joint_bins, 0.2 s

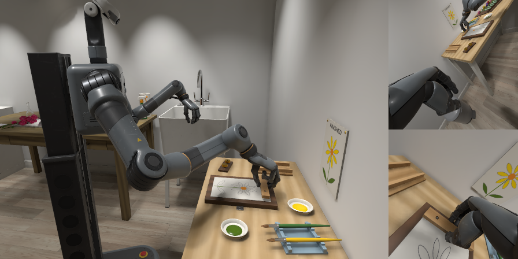R joints 20 44 -33 100 12 -72 66, 618 -293 46, 5 -1 -100, 91 -42 4, 20, tips 16 25 123, 25 62 125, 6 62 124, -13 42 57. L joints 5 34 18 115 66 -98 -38, 490 362 140, 0 -1 -100, -64 77 -1, 14, tips 16 -31 124, 25 -62 125, 6 -62 125, -14 -62 121. Torso joints 665. Base. Camera 176 -990 487, 23 93 -28, 97 -24 -2

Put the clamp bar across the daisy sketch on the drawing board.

127 127 126 125 126 131 129 15 128 128 128 128 128 128 128 128 128 128 128 128 128 128 128 128 128 128 128 37 128 128 128 128 128 128 128 128 128 128 128 128 128 128 128 128
